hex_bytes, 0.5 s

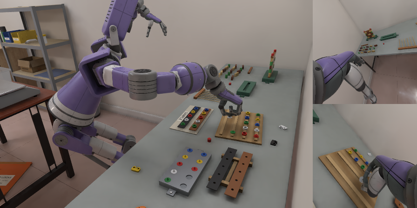R 287 489 854, 0 100 -5, 99 -1 -12, 0, tips 17 39 106, 20 51 108, 7 44 69, -10 41 61. L -15 232 1539, 0 100 0, -99 0 -13, 96, tips 15 12 123, 21 -106 124, 4 -106 125, -13 -107 122. Camera 541, -3 43 90, 100 6 0

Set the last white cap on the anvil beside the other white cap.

30D5678458156E37FEFE78008008008008008008008008008008008007FF800800800800800000800800800800800800800800800800800800
